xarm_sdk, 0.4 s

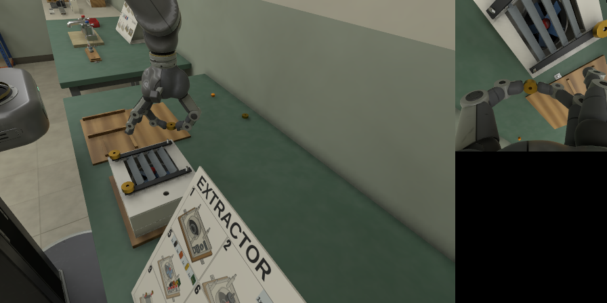R 425 -144 128, 0 0 -100, -74 67 0, 22, tips 0 -25 158, 30 105 171, 0 20 160, -30 106 171. Base. Camera 195 -686 511, 49 61 -63, 80 -59 5
arm.set_servo_cartesian([424.6, -144.3, 127.8, -180.0, 0.0, -132.1])
arm.set_gripper_position(125)
arm.move_thumb(0.0, -25.4, 157.9)
arm.move_index(30.3, 105.2, 171.0)
arm.move_middle(0.0, 20.3, 160.1)
arm.move_ring(-30.3, 105.6, 170.7)
base.move(0.0, 0.0, 0.0)

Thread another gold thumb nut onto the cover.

arm.set_servo_cartesian([407.9, -152.5, 126.7, -180.3, 0.0, -125.3])
arm.set_gripper_position(42)
arm.move_thumb(0.0, -22.9, 156.9)
arm.move_index(30.3, 105.0, 171.1)
arm.move_middle(0.0, 15.8, 158.1)
arm.move_ring(-30.3, 106.3, 170.2)
